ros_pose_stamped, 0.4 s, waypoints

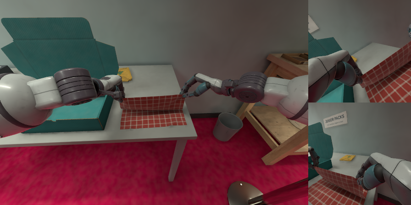R 693 -196 125, 13 64 -76, 96 12 27, 0, tips 19 56 151, 29 68 154, 6 67 154. L 693 107 127, 26 -13 -96, -95 14 -28, 0, tips 17 -51 154, 27 -63 155, 6 -61 155. Base. Head -5 42. Camera 248 -7 489, 74 -7 -67, -9 -100 0
right_pose: {position: {x: 0.6933, y: -0.1962, z: 0.1253}, orientation: {x: -0.587, y: -0.732, z: -0.308, w: 0.158}}
right_gripper: {position: 0.0000}
right_thumb: {thumb_x: 0.0190, thumb_y: 0.0561, thumb_z: 0.1507}
right_index: {index_x: 0.0295, index_y: 0.0677, index_z: 0.1540}
right_middle: {middle_x: 0.0056, middle_y: 0.0668, middle_z: 0.1538}
left_pose: {position: {x: 0.6930, y: 0.1075, z: 0.1267}, orientation: {x: -0.642, y: 0.753, z: -0.134, w: 0.059}}
left_gripper: {position: 0.0000}
left_thumb: {thumb_x: 0.0175, thumb_y: -0.0507, thumb_z: 0.1539}
left_index: {index_x: 0.0272, index_y: -0.0634, index_z: 0.1549}
left_middle: {middle_x: 0.0057, middle_y: -0.0613, middle_z: 0.1546}
base: {forward: 0.0000, left: 0.0000, turn_left: 0.000}
head: {pan: -0.089, tilt: 0.734}

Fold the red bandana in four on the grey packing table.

right_pose: {position: {x: 0.6638, y: -0.1963, z: 0.0974}, orientation: {x: -0.572, y: -0.738, z: -0.339, w: 0.114}}
right_thumb: {thumb_x: 0.0247, thumb_y: 0.0759, thumb_z: 0.1421}
right_index: {index_x: 0.0296, index_y: 0.0511, index_z: 0.1467}
right_middle: {middle_x: 0.0062, middle_y: 0.0603, middle_z: 0.1502}
left_pose: {position: {x: 0.6626, y: 0.1087, z: 0.0974}, orientation: {x: -0.634, y: 0.747, z: -0.174, w: 0.096}}
left_thumb: {thumb_x: 0.0251, thumb_y: -0.0829, thumb_z: 0.1408}
left_index: {index_x: 0.0290, index_y: -0.0442, index_z: 0.1461}
left_middle: {middle_x: 0.0068, middle_y: -0.0511, middle_z: 0.1493}
head: {pan: -0.090, tilt: 0.732}
